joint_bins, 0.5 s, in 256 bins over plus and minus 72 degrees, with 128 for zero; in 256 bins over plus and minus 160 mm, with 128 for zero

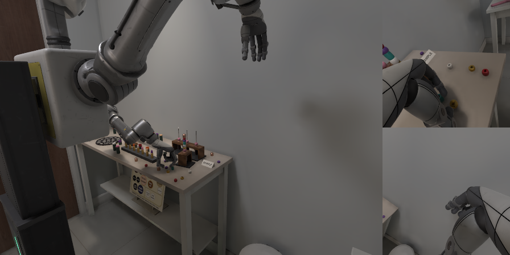R joints 25 125 -5 120 111 -59 34, 500 -455 1338, 0 0 -100, 100 0 0, 104, tips 9 -10 133, 25 112 135, 7 113 135, -11 113 131. L joints 50 32 -94 120 12 -59 78, 418 -78 828, -11 -13 -99, -74 67 0, 11, tips 17 -31 122, 18 -71 124, 7 -47 80, -11 -43 71. Torso joints 784. Base. Camera -230 -766 1298, 75 60 -27, 62 -78 -2

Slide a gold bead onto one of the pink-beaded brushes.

128 128 128 128 128 128 128 255 128 128 128 128 128 128 128 128 128 128 128 128 124 125 127 121 124 131 127 27 128 128 128 128 128 128 128 128 128 128 128 128 128 128 128 128
